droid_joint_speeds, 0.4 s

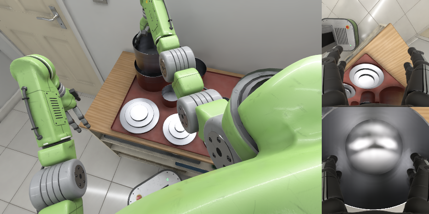R joints 11 48 34 35 112 157 56, 659 -312 243, 0 0 -100, 71 70 0, 126, tips 18 -83 143, 18 78 144, -18 78 144, -18 -84 141. L joints -10 -6 81 43 105 165 -65, 516 120 180, 0 0 -100, 100 0 0, 126, tips 18 74 147, 18 -74 147, -18 -74 147, -18 74 147. Torso joints 761. Base. Head -30 60. Camera 94 -34 740, 43 -25 -87, -50 -87 0

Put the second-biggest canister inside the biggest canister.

[-0.01, -0.04, -0.10, 0.06, 0.19, -0.22, 0.20, 0.00, 0.000, 0.000, 0.000, 0.000, 0.000, 0.000, 0.000, 0.000, 0.000, 0.000, 0.000, 0.000, 0.00, 0.00, 0.00, -0.01, 0.00, 0.00, 0.00, 0.00, 0.000, 0.000, 0.000, 0.000, 0.000, 0.000, 0.000, 0.000, 0.000, 0.000, 0.000, 0.000, -0.002, 0.000, 0.000, 0.000, 0.00, 0.00]
